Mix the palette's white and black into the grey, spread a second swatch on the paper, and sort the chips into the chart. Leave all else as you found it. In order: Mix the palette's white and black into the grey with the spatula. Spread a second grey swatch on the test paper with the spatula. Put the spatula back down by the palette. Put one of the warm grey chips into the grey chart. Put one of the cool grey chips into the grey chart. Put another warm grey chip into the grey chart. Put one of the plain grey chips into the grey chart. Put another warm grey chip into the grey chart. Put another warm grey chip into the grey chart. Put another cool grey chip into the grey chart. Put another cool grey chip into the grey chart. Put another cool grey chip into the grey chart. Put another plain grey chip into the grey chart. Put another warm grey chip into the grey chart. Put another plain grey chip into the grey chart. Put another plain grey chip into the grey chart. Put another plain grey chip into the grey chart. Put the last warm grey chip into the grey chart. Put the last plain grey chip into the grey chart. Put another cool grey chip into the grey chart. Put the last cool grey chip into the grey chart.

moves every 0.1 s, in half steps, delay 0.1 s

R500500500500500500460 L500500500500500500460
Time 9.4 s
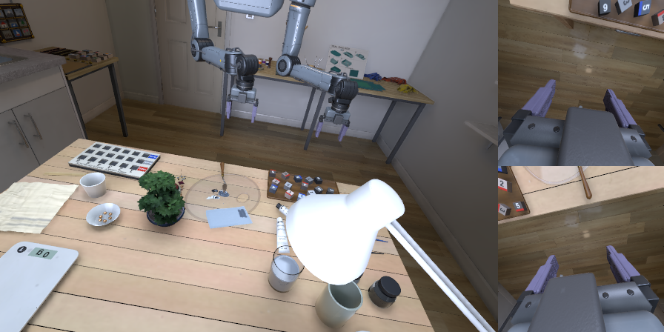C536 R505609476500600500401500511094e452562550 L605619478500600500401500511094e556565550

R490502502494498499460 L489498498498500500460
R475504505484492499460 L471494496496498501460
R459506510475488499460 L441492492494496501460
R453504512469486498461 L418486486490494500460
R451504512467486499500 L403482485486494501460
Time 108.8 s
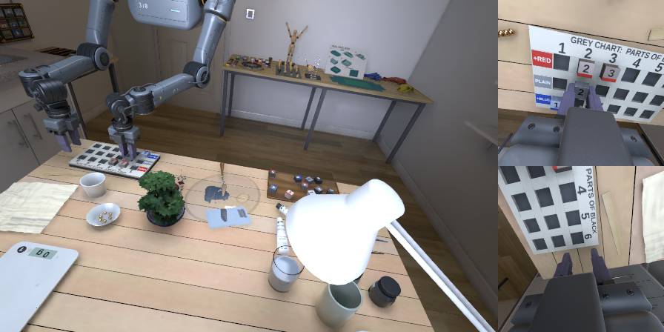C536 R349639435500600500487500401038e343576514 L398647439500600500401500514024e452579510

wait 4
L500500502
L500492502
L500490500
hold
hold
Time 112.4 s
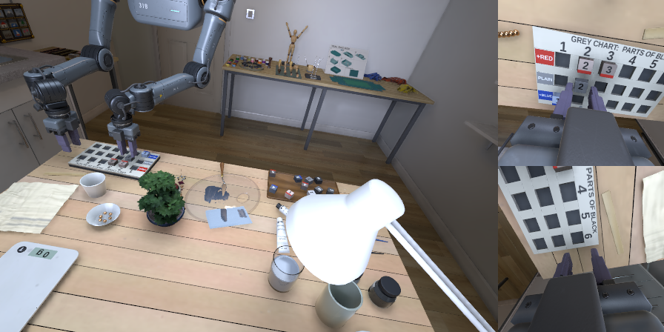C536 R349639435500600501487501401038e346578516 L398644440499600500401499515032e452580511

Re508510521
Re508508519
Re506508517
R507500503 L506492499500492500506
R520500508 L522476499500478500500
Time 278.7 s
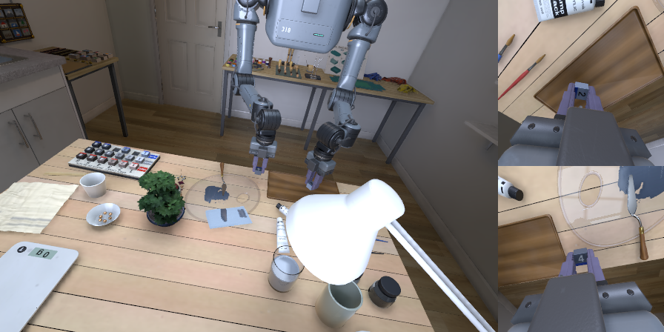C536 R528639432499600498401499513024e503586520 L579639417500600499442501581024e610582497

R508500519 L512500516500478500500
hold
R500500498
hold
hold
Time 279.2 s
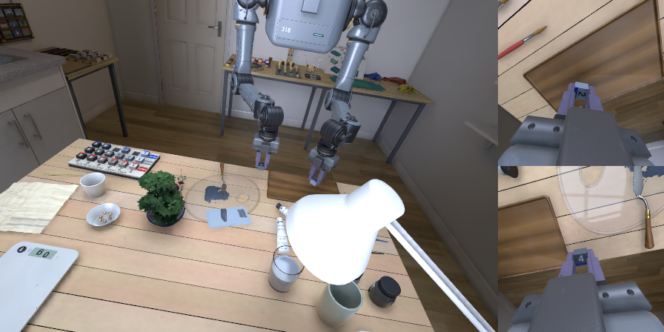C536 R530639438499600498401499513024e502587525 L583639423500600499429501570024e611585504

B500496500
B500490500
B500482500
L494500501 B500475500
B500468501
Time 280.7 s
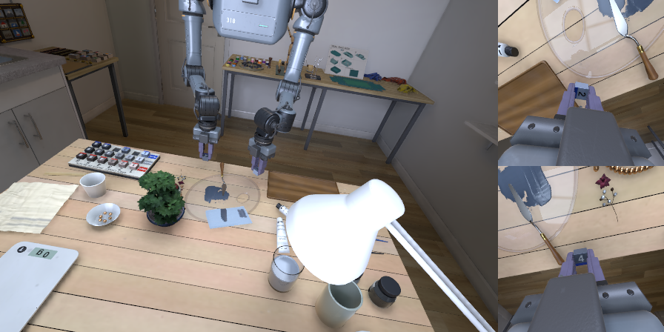C536 R470639444499600498401499512024e441587531 L522639429500600499429501570024e550585511

B500430500
B501430500
B501432501
B500435501
B500438501
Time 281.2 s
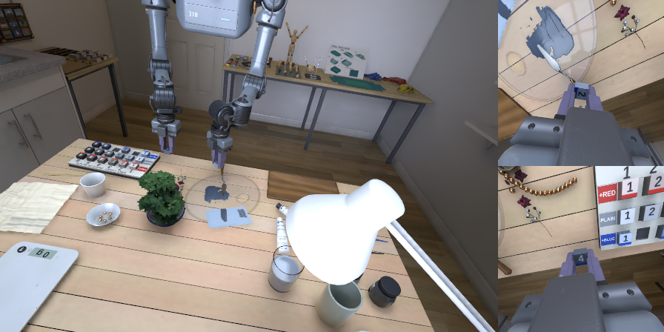C536 R431639448499600498401499512024e403587535 L483639433500600499429501570024e511585515

B501441501
B501445501
B500450500
B500455500
B500461501
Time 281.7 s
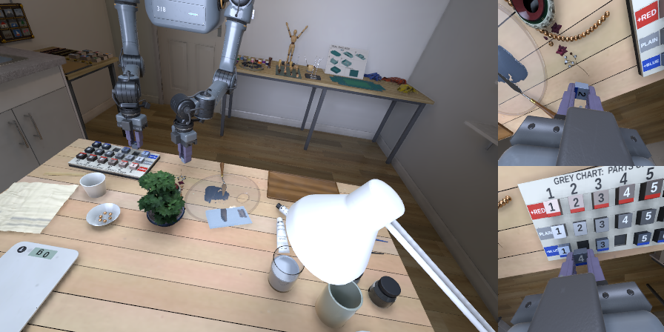C536 R396639451499600498401499512024e366587538 L449639437500600499428501570024e475585519

B500467501
B500474500
B500481500
B500488500
hold
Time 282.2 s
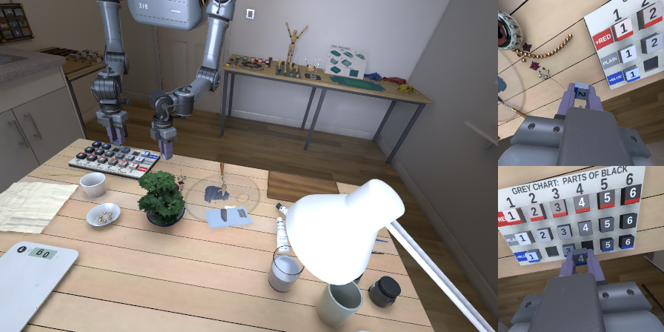C536 R382639453499600498401499512024e354587540 L435639439500600499428501570024e463585520

hold
hold
hold
hold
hold
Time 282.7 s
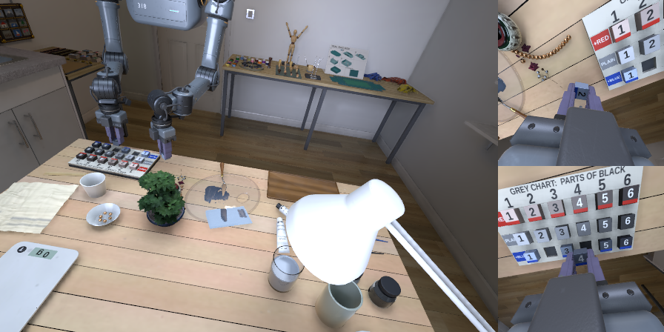C536 R382639453499600498401499512024e353587540 L434639439500600499428501570024e462585520

hold
R490510502500502500500
R482522503500504500500
R484528503
R494526499
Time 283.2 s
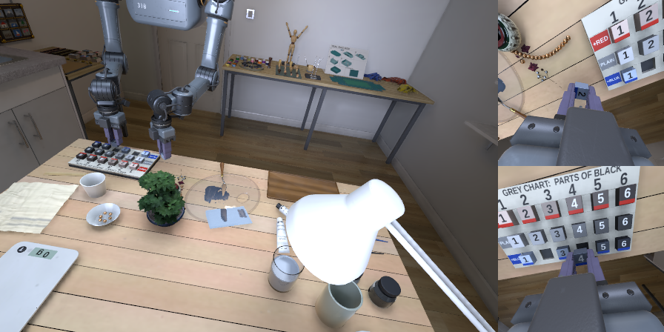C536 R379642453499600498401499513024e352587541 L434639439500600499428501570024e461585520

R500514498
hold
R500500500
hold
hold
hold
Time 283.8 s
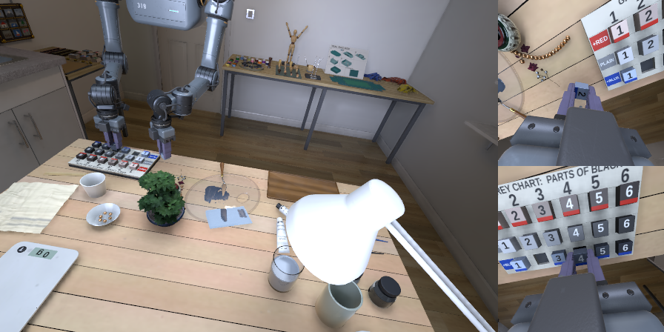C536 R379645453499600498401499513024e352587541 L434639439500600499428501570024e461585520

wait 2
R500504498
R502506498
R502508498
R500508498
R500508500
R500510500
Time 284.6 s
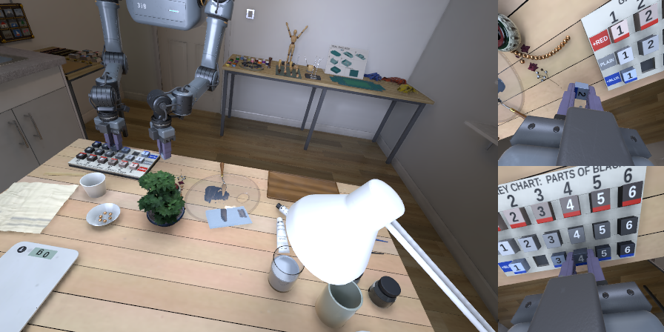C536 R379647453499600498401499513024e352587540 L434639439500600499428501570024e461585520

hold
hold
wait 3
R500506500502500498500
R500504502504502497500
R500502502504502497500
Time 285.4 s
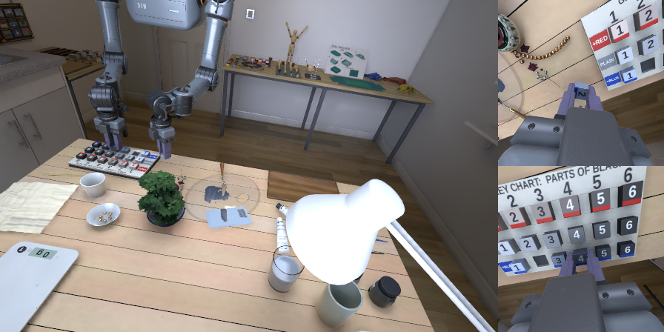C536 R379647453500600499401500514024e353587540 L434639439500600499428501570024e461585520

hold
R500500500
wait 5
R500498500
R500496500500500502500
R500502500
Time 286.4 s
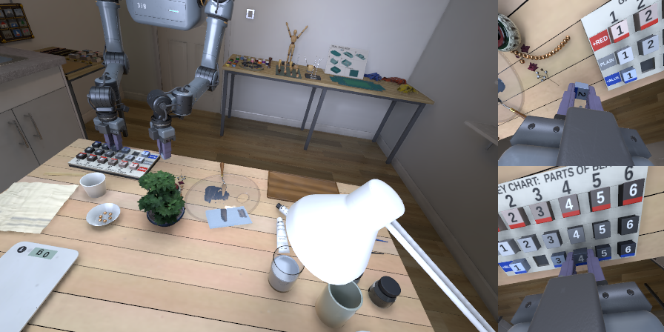C536 R379647453500600500401500514024e354587540 L434639439500600499428501570024e461585520

R500508498
R500508500
hold
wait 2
R500500500500500500510
R500500500500500500508
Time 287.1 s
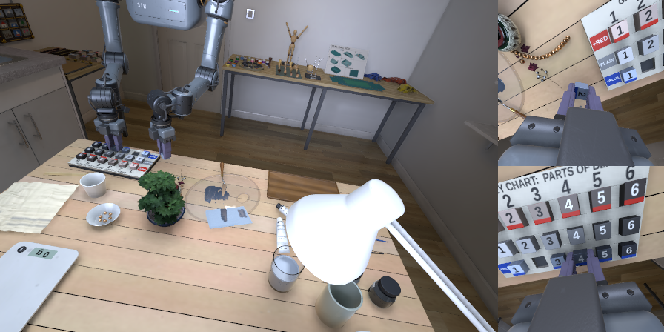C536 R379648453500600500401500514024e353587540 L434639439500600499428501570024e461585520

hold
hold
hold
hold
R500490500 L493500504500492500500
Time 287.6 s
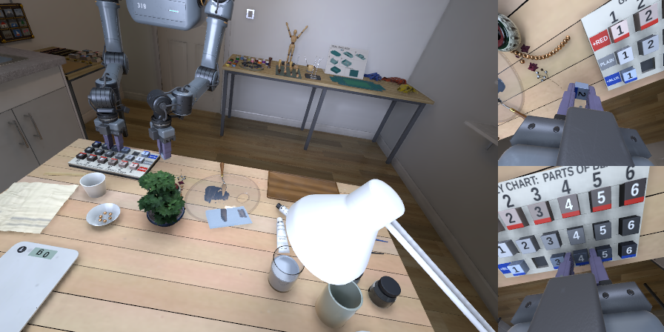C536 R379648453499600500401499514032e353587540 L434639439500600499428501570024e461585520

R500472500 L479500506500476500500
R488462502 L458500514500466500500
R468462504 L437500521500464500500
R442474505 L421500526500464500500
R416488508 L414500529500462500500
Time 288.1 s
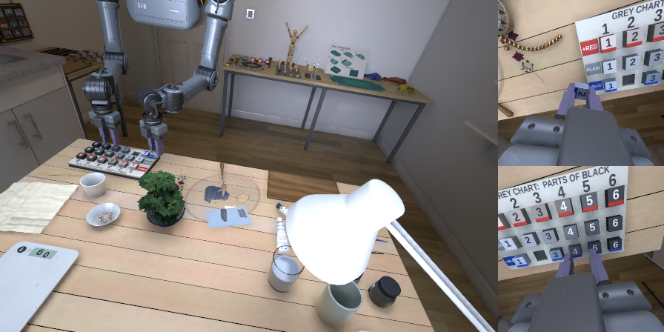C536 R372640453500600500401500514032e351587542 L421639443501600499411501546024e460585522

R400498512 L412500530500462502500
R398500512 L418500528500464502500
R414500509 L441500520498456500500
R442500505 L473500507500442500500
R470500502 L496500501500434500500
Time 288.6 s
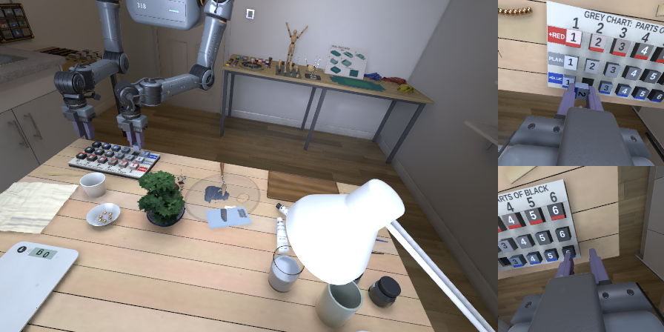C536 R349639456500600500401500514032e349588547 L403639449501600499400501510024e456584521

R490500500 L502500500500432500500
R498500500 L502500500500430500500
L500500500500430500500
L500500500500430500500
L500500500500432500500
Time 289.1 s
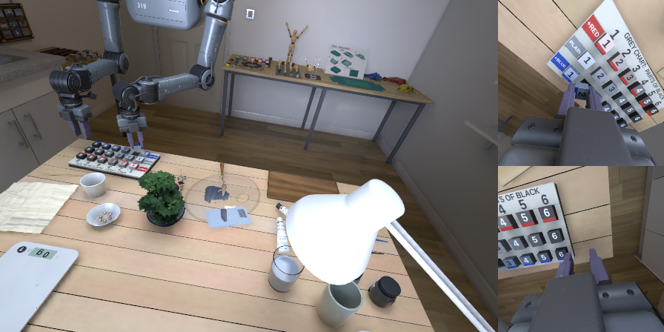C536 R347639456500600500401500514032e349588547 L403639449501600501416501445024e456584522

L502500500500432500500
L500500500500430498500
L500500500500430498500
L500500500498432500500
L495506503498448500500
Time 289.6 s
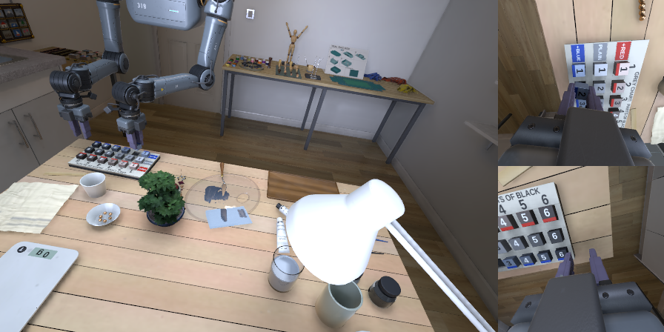C536 R347639456500600500401500514032e349588547 L403639449501600501469501405024e456584521

L483518507500476500500
L481524506
L490526502500500500500
L498522500
hold
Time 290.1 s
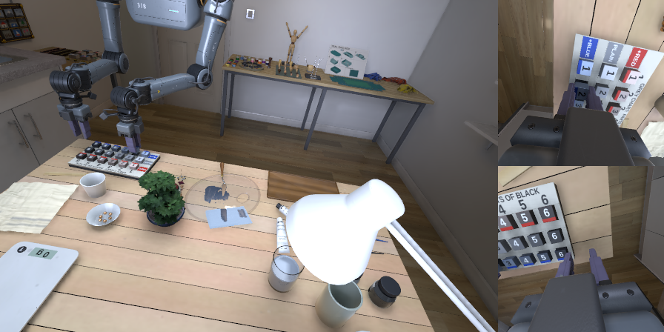C536 R347639456500600500401500514032e349588547 L400645450501600501486501401024e454584521

hold
hold
hold
L502500500
L504500499
hold
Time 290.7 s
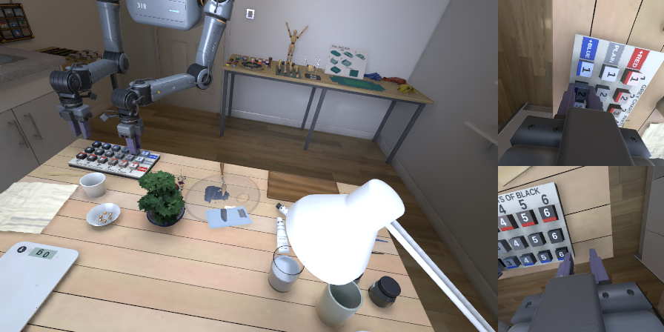C536 R347639456500600500401500514032e349588547 L400645450501600501486501401024e453584521

hold
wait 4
L498506500
L498510500
L498512502
L498512500
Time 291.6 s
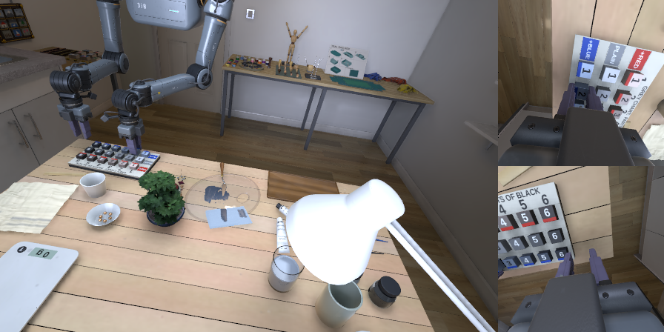C536 R347639456500600500401500514032e349588547 L400647450501600501486501401024e453584521

L500508500
hold
hold
L500500500500500500510
L500500500500500500508
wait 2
